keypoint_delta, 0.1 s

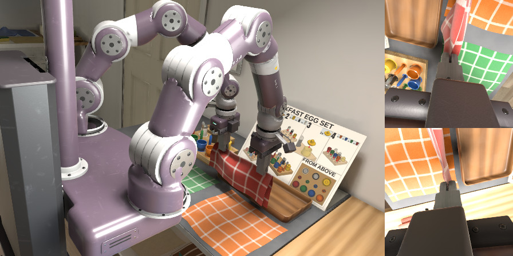R 274 494 826, 10 99 9, 75 -14 65, 2. L 164 493 954, 11 99 10, -75 15 -65, 2. Base. Camera 1474, 5 42 91, 99 -11 0

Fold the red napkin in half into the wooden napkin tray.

R523501509513498510513495509 L524501510515498513508498506 B500500500
